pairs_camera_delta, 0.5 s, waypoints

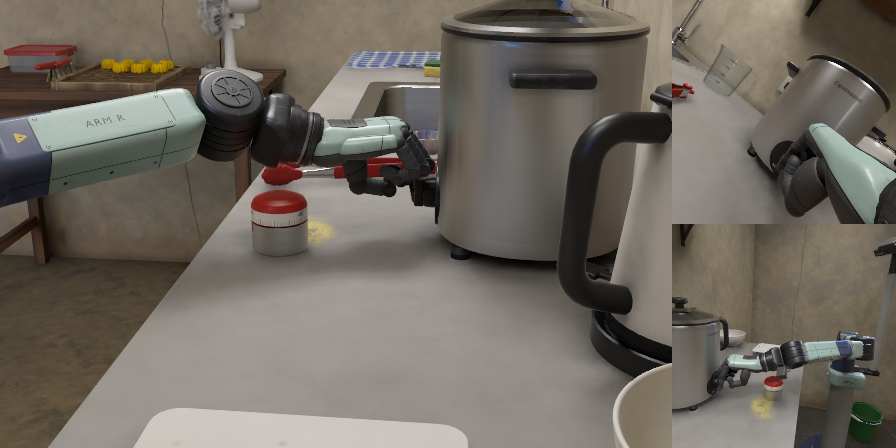R 90 -32 995, 58 74 34, 81 -58 -9, 0, tips 21 44 80, 17 48 124, 6 43 74, -10 41 66, -22 38 60. Camera 1254, -1 -94 -33

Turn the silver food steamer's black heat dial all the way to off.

position x=-49 y=-37 z=-30 rotation rx=-0.1 ry=+0.2 rz=+0.1 thumb thumb_x=+0 thumb_y=+0 thumb_z=+0 index index_x=+0 index_y=-1 index_z=+0 middle middle_x=+0 middle_y=+0 middle_z=+1 ring ring_x=+0 ring_y=+0 ring_z=+0 little little_x=+0 little_y=+0 little_z=+0
